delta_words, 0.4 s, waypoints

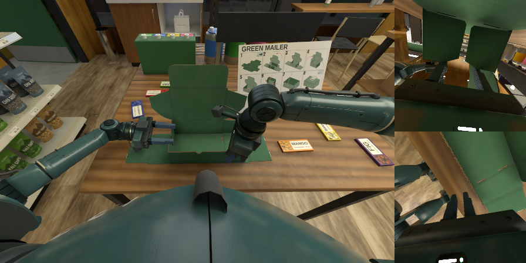R 98 403 241, -18 98 1, 32 5 95, 15. L -95 426 347, 100 10 0, 0 -2 100, 59. Base. Head 3 50. Camera 516, 0 77 64, 100 0 0

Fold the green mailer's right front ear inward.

R right 44 down 40 tipnear 4 cw 15 tipleft 8 close 15 L left 3 down 18 away 2 tipnear 2 ccw 1 tipleft 2 open 2 B500500500 E500500
